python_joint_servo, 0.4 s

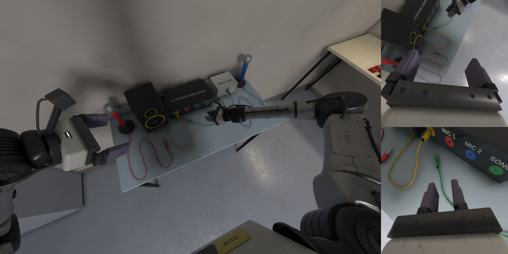R joints 73 61 -114 101 23 -4 -130, 530 -279 99, 56 55 -61, 70 -71 0, 28. L joints 59 42 -34 133 -94 82 6, 413 110 442, 27 -69 -67, -95 -31 -6, 94. Torso joints 396. Camera 217 -25 744, 41 -17 -90, -39 -92 0
right.servo_j([1.281, 1.059, -1.990, 1.760, 0.409, -0.062, -2.263])
right.gripper.move(0.028)
left.servo_j([1.037, 0.740, -0.600, 2.329, -1.640, 1.435, 0.100])
left.gripper.move(0.094)
torso.move(0.396)

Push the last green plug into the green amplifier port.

right.servo_j([1.294, 0.887, -2.033, 1.659, 0.389, -0.009, -2.250])
left.servo_j([1.036, 0.740, -0.600, 2.331, -1.640, 1.434, 0.103])
